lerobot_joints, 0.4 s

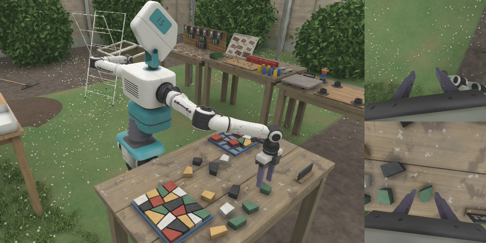R joints 71 105 -85 70 -81 79 52, 222 -733 53, 0 0 -100, 100 4 0, 64. L joints 82 115 -88 101 -88 83 15, 222 625 70, 1 0 -100, 49 -87 0, 68. Torso joints 371. Base. Camera -665 -1284 873, 53 71 -47, 81 -59 1
{"right_j1.pos": 70.9, "right_j2.pos": 105.0, "right_j3.pos": -85.3, "right_j4.pos": 70.3, "right_j5.pos": -80.6, "right_j6.pos": 78.7, "right_j7.pos": 52.4, "right_grip.pos": 50, "left_j1.pos": 81.5, "left_j2.pos": 115.2, "left_j3.pos": -88.4, "left_j4.pos": 100.8, "left_j5.pos": -87.7, "left_j6.pos": 83.1, "left_j7.pos": 14.7, "left_grip.pos": 53, "t1.pos": 370.6, "forward.pos": 0.0, "left.pos": 0.0, "turn_left.pos": 0.0}

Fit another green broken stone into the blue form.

{"right_j1.pos": 70.1, "right_j2.pos": 103.9, "right_j3.pos": -87.8, "right_j4.pos": 68.8, "right_j5.pos": -79.1, "right_j6.pos": 75.7, "right_j7.pos": 51.4, "right_grip.pos": 50, "left_j1.pos": 81.6, "left_j2.pos": 115.2, "left_j3.pos": -88.4, "left_j4.pos": 100.8, "left_j5.pos": -87.6, "left_j6.pos": 83.0, "left_j7.pos": 14.7, "left_grip.pos": 53, "t1.pos": 370.7, "forward.pos": 0.0, "left.pos": 0.0, "turn_left.pos": 0.0}
